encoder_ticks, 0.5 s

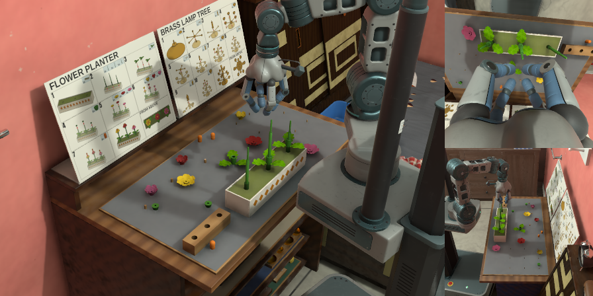R joints 45 -94 -6 117 -1 69 -12, 365 100 271, 0 0 -100, 48 88 0, 26, tips 0 -22 158, 22 0 157, 0 22 157, -23 0 158. Torso joints 584. Camera -588 1130 1089, 61 -56 -57, -67 -74 1
2561,981,1975,3380,2039,2836,1914,26,0,-22,158,22,0,157,0,22,157,-23,0,158,584

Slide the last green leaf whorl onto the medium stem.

2547,1080,2147,3386,2048,2659,1790,25,0,-22,158,22,0,157,0,22,157,-23,0,158,584
